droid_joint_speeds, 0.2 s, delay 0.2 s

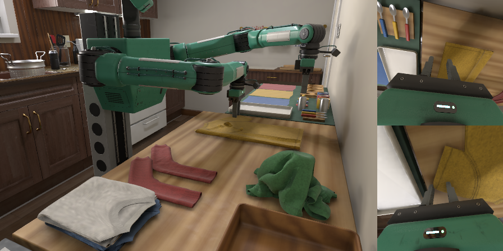R joints 87 -10 -92 82 -93 89 -87, 466 213 14, 0 0 -100, 0 -100 0, 32. L joints 104 22 -99 60 103 -93 38, 747 169 159, 0 0 -100, 0 -100 0, 35. Torso joints 497. Base. Camera 775 -951 352, -41 86 -32, 90 43 -1

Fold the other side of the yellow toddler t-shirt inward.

[0.01, 0.03, -0.01, 0.05, -0.01, 0.00, 0.02, 0.83, 0.00, 0.00, 0.00, 0.00, 0.00, 0.00, 0.00, 0.69, 0.000, 0.000, 0.000, 0.00]
